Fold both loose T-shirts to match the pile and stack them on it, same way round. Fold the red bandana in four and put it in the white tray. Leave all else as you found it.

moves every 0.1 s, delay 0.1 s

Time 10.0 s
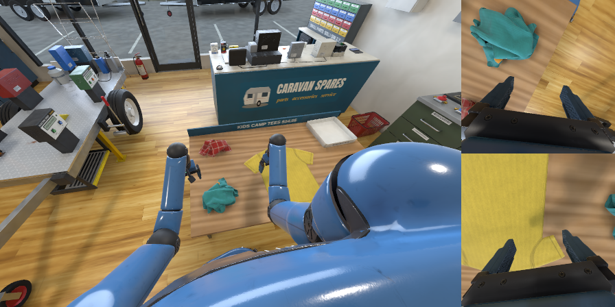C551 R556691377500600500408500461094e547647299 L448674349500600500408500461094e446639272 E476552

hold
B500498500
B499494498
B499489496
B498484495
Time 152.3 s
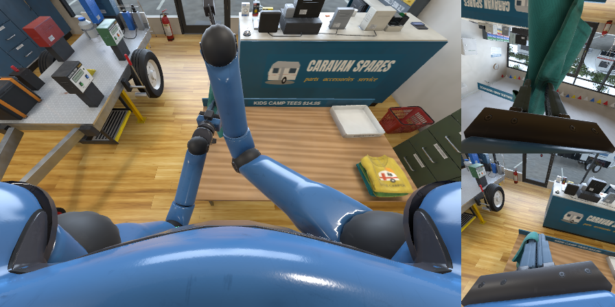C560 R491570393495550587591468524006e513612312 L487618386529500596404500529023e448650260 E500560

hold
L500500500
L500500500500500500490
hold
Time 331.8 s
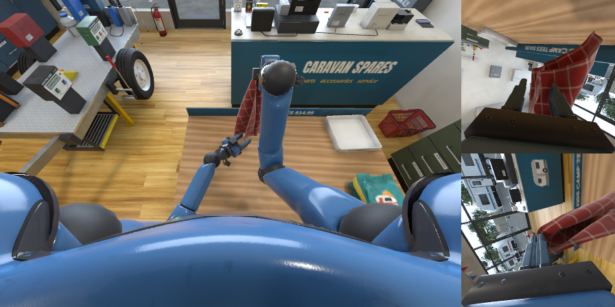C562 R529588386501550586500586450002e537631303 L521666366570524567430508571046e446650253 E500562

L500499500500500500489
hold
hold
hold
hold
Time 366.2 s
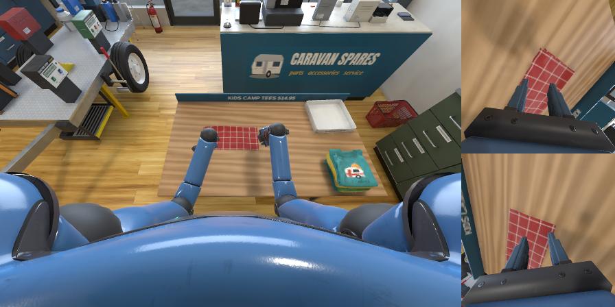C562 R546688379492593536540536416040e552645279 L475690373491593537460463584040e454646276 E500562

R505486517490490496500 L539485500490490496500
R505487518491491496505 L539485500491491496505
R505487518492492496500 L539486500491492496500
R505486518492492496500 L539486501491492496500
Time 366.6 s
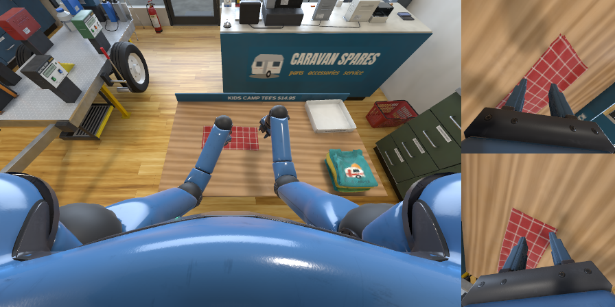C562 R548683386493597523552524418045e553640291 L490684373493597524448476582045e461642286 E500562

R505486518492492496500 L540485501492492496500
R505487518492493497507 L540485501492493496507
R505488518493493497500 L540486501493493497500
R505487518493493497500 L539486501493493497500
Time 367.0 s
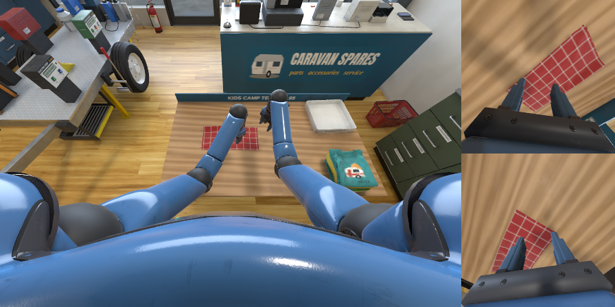C562 R550677394496599511562511423052e553630307 L508678373496599511437489577052e470633297 E500562

R504488516494494497500 L534487500494494497500
R504490513495495497500 L528489500495495497500
R502493509497496498500 L521492500496496498500
R501494506498498499500 L514494500498498498500
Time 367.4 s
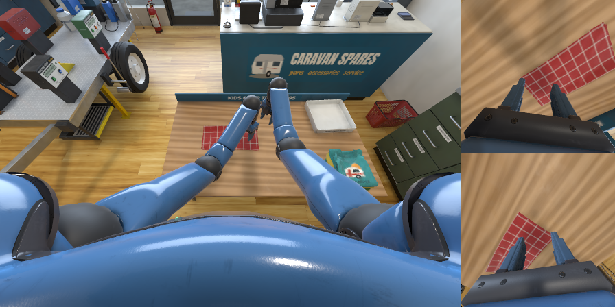C562 R552673401500600501569501428052e553618319 L522673373498600502430498572052e479624304 E500562

R501497503 L507497500499499499500
hold
hold
L500500499
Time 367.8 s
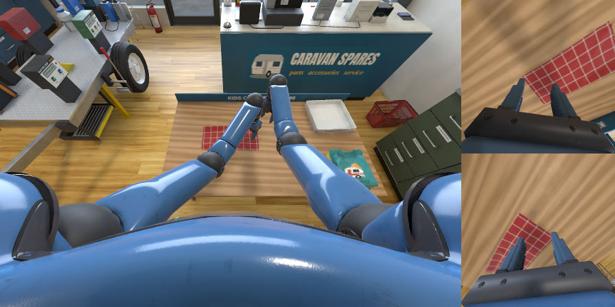C562 R553672402500600500570500429052e553614322 L525672374499600500429499571052e482621307 E500562

R500500499500499500500
B500496505
R500499500500500500500 B499488514
B499480524
R502500500 B500472533
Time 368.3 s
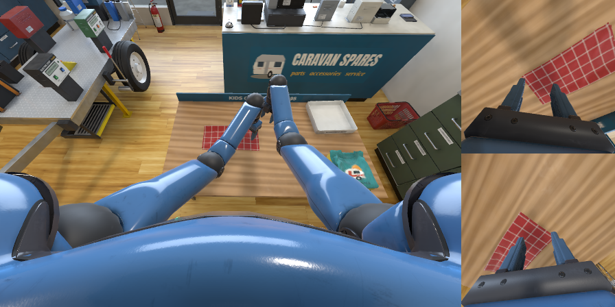C562 R553672402500600500571500429052e554614322 L525672373500600500429500571052e483621306 E500562

B500465542
B500459550
B501454557
B501449563
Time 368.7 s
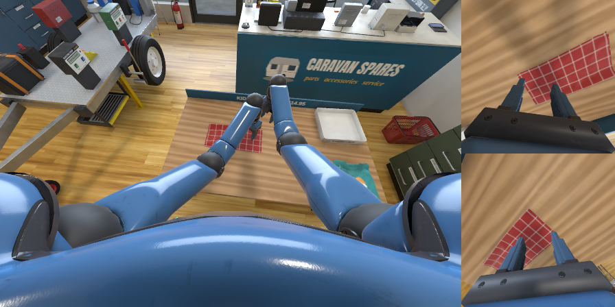C562 R553672402500600500571500429052e553614322 L525672373500600500429499571052e482621307 E500562

B501446567
B502444570
B502443571
B501442571
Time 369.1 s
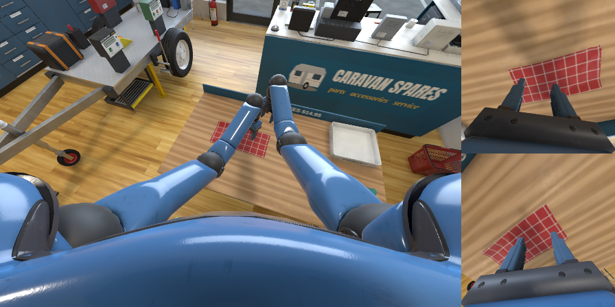C562 R553672402500600500571500429052e554614324 L525672374500600500429499571052e483621306 E500562

B501444569
B502446566
B501450561
B500455556
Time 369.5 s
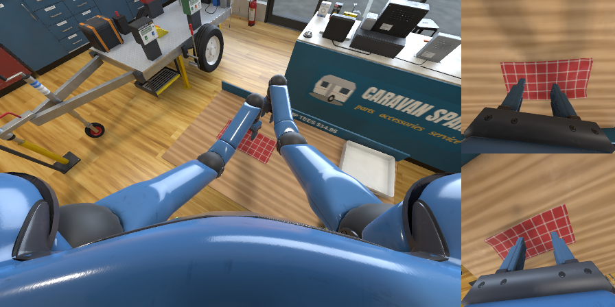C562 R552672402500600500571500429052e552614322 L524672374499600500429499571052e481621307 E500562

B500461549
L498499500 B500467541
B500474532
B500482522
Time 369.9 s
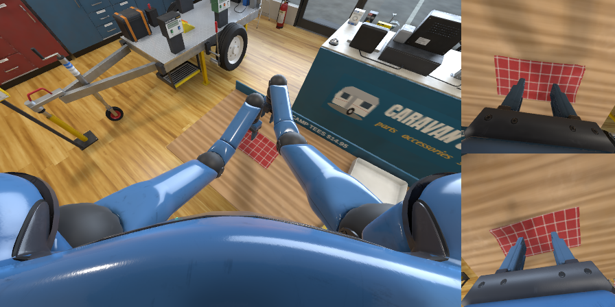C562 R552672402500600500571500429052e552614322 L524672373499600500429499571052e481621307 E500562

B500490512
hold
hold
hold
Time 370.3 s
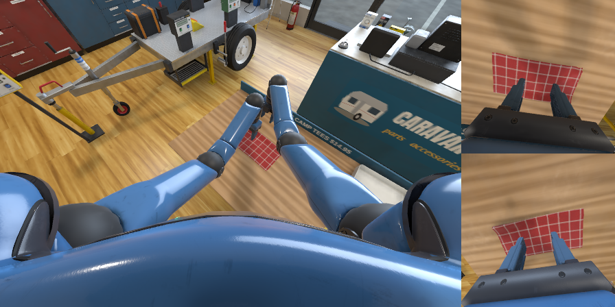C562 R552672402500600500571500429052e552614322 L524672373499600500429499571052e481621306 E500562

hold
hold
hold
R500501500 L500501500
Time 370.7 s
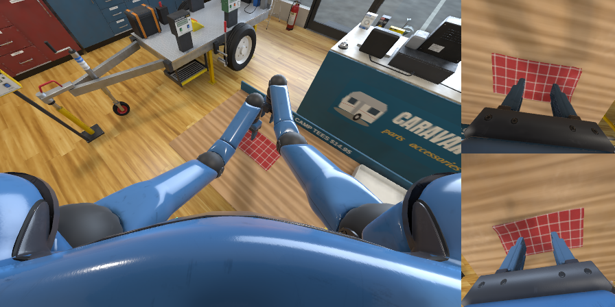C562 R553672402500600500571500429052e553614322 L525672374500600500429500571052e482621307 E500562

R500505500e500506500 L500506500e500506500
R499512500e500514500 L499513500e500514500
R499519499e500520500 L499519499e500520500
R500524500e500521500 L500523500e500521500
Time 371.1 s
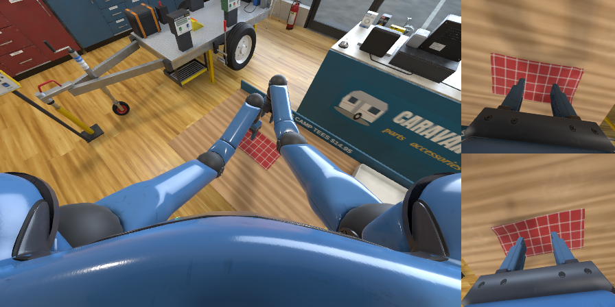C562 R553672402500600500571500429052e553614322 L525672374499600500429499571052e482621307 E500562

R501526500e500521500 L501525500e500521500
R501524500e500520500 L501523500e500521500
R500521500e500520500 L500521500e500521500
R499519500e500521500 L499520500e500521500
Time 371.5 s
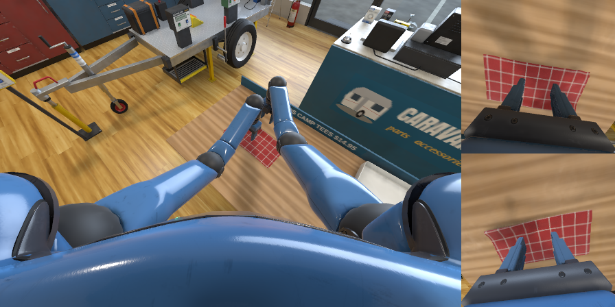C562 R553674402500600500571500429052e553614322 L525674373499600500429499571052e481621306 E500562

R499519499e500521500 L499520500e500521500
R500519499e500521500 L500519499e500520500
R500519500e500520500 L500519499e500520500
R500520500e500520500 L500519500e500520500
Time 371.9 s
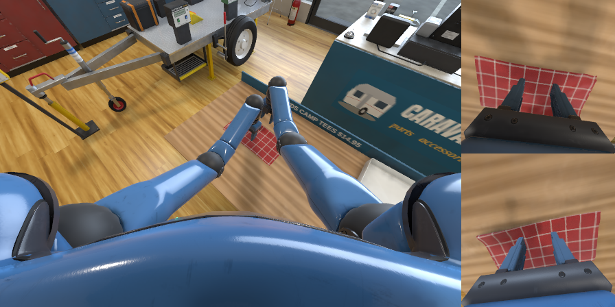C562 R553673402500600500571500429052e553614322 L524674374499600500429499571052e482621306 E500562

R500519500e500520500 L500519500e500520500
R500516500e500520500 L500517500e500520500
R500511500e500518500 L500511500e500518500
L500504500
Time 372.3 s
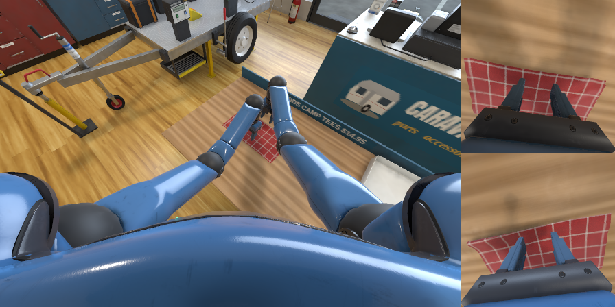C562 R553673402500600500571500429052e553614322 L524673373499600500429499571052e481621306 E500562

hold
hold
hold
hold
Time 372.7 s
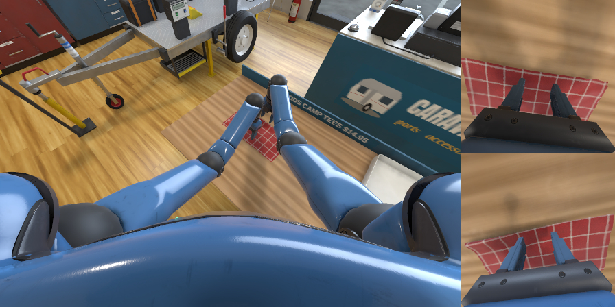C562 R553672402500600500571500429052e553614322 L524672374500600500429499571052e482621307 E500562

R499504500 L500504500
R499508500 L499508500
R498511499500499500500 L499511499500499500500
R497514500 L498513500
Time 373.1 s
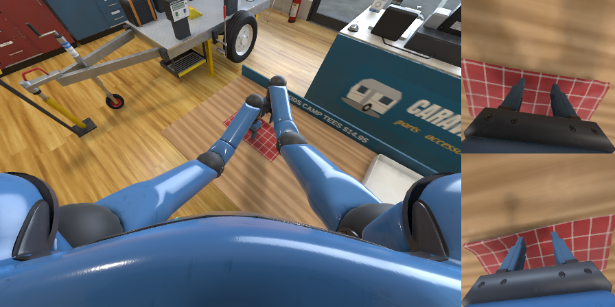C562 R552673402500600500571500429052e553614322 L524674374499600500429499571052e481621306 E500562

R496516500500499500500 L498515500500499500500
R497515500500499500500 L498515500
R498512500500499500500 L499512500500499499500
R498508500 L499508500
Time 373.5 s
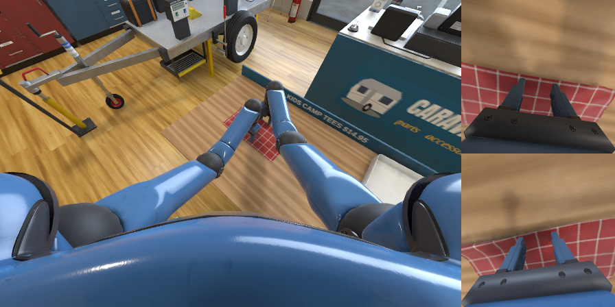C562 R551680402500600500572500430052e552613323 L524680374499600500428500570052e481622306 E500562

L500504500
R499501499 L500501500
hold
hold
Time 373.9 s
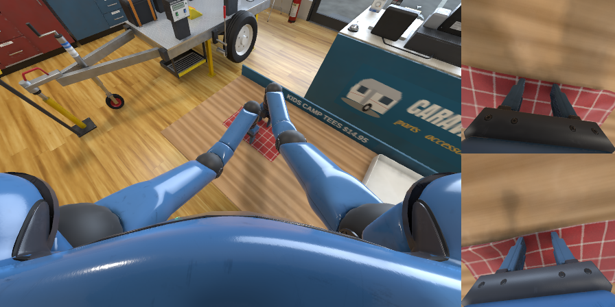C562 R551682402500600500572500431052e552613323 L523682374500600500428500569052e480622306 E500562

hold
hold
R500500500
R500500501
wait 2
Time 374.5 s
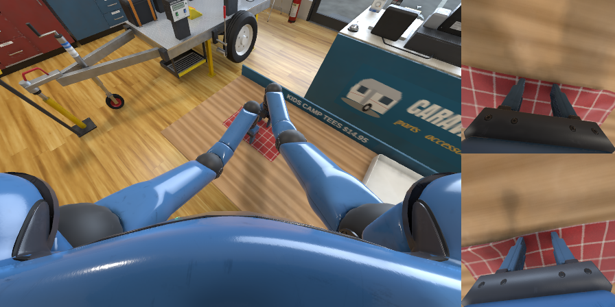C562 R550682402500600500572500431052e552612323 L523682374500600500428500569052e480622306 E500562

hold
L500501500
R500502499 L500502500
R500504499 L500503500
R500504500 L500503499
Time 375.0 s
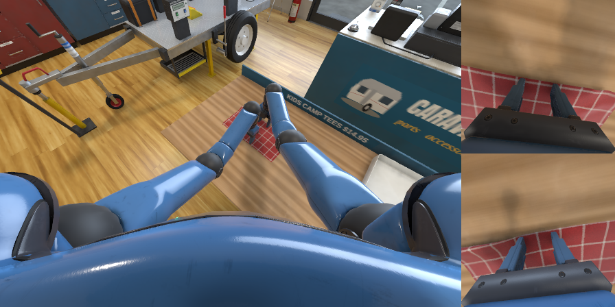C562 R551683402500600500572500431052e552612323 L523683374500600500428500569052e480622306 E500562

R500503500 L500503499
R499504500 L500504499
R500505500 L500504500
L500505500
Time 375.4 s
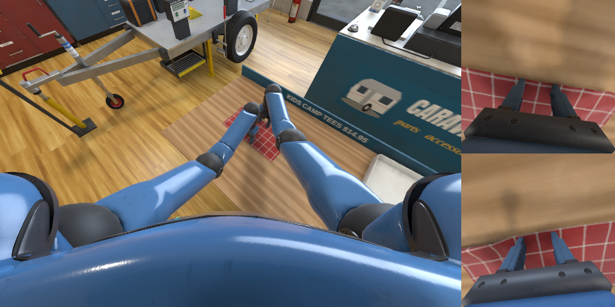C562 R551684403500600500572500431052e552612324 L524684374500600500428500569052e481622307 E500562

hold
hold
R500505499500500500492 L500504500499500501492
hold
L500504500500500500492
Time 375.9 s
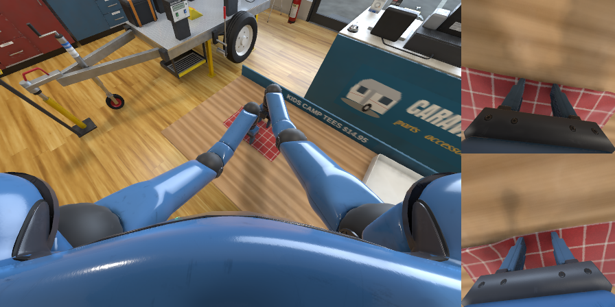C562 R551684403500600500572500431052e552612324 L524684374500600500428500569052e481621307 E500562

hold
L500505500
R500505500
R500505500499500500493 L499504500500500500493
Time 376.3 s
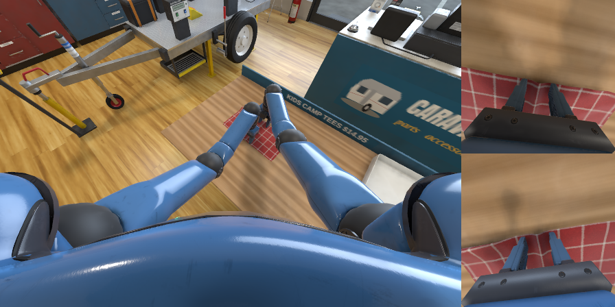C562 R551684403500600500572500431044e552612324 L524684374500600500428500569045e481621307 E500562

hold
hold
R500505499500500500500
R500506499500500500494 L500505500499500501493
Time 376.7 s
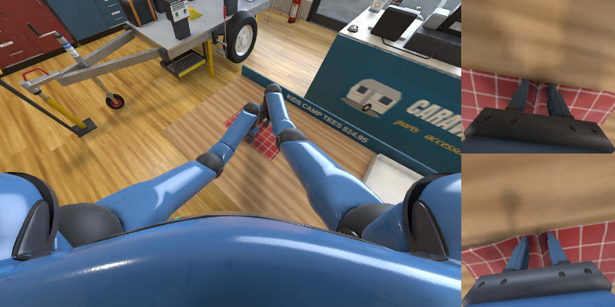C562 R550684403500600500572500431037e552611325 L524684374501600501428500569038e481622307 E500562

hold
R500505500
L499504500500500500500
R500506500500500500492 L499504500500500500493
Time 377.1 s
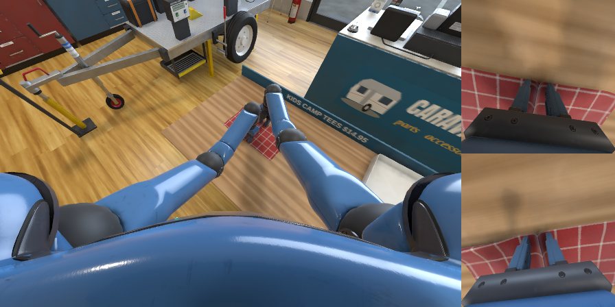C562 R551684403500600500572500431032e552611325 L524684374500600500428500569032e481621307 E500562

L499505500
hold
R500505499
R500505499499500500493 L499505500499500500492
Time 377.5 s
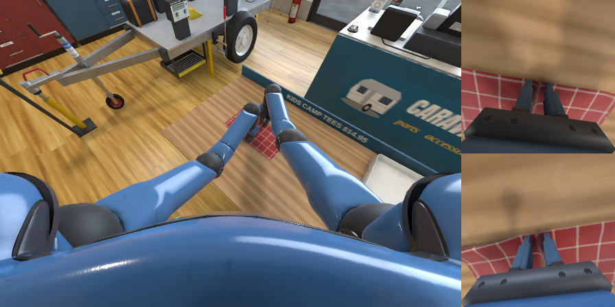C562 R551684403500600501572500431024e552612325 L524684374500600501428500569026e481622307 E500562

R500506499
L499504500
hold
R500506500500500500493 L500505500500500501493
